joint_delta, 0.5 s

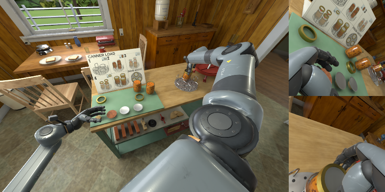R joints 75 93 -114 57 102 -32 39, 479 -813 105, -1 0 -100, 58 -82 -1, 65, tips 16 5 124, 27 86 125, 6 87 124, -14 42 56. L joints 26 39 -42 87 -58 46 -164, 500 -34 105, -47 -88 -11, -85 42 32, 88, tips 17 5 123, 28 -99 124, 6 -100 125, -17 -99 121. Torso joints 608. Base. Head -37 46. Camera 115 -49 564, 55 -42 -72, -60 -80 0

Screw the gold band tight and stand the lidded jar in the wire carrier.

R500501500502500499500513t500494500i501508500m500508500r500498506 L500500500500500500500499t500500500i500500500m500500500r500501500 B500500500
